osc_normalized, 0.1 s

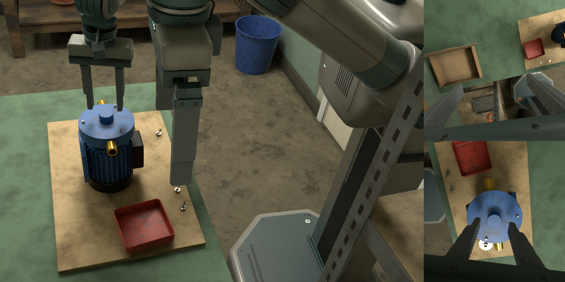R 700 -2 1078, 0 0 -100, 98 -20 0, 56. L 620 453 1374, 0 0 -100, 0 -100 0, 128. Camera 698 886 1761, -21 -72 -66, -97 20 9

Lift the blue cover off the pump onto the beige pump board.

[-0.001, 0.005, -0.028, 0.000, 0.000, 0.000, 0.12, 0.000, 0.000, 0.000, 0.000, 0.000, 0.000, -1.00]
